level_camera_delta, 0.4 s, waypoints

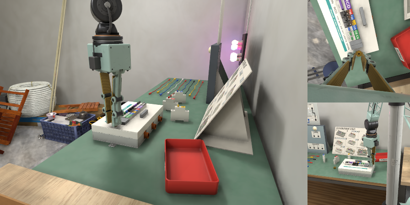R -137 255 613, 0 100 0, 72 0 -69, 23. Base. Camera 1202, 0 31 95, 100 0 0

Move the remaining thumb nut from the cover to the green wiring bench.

R500500500500492500477 B500500500
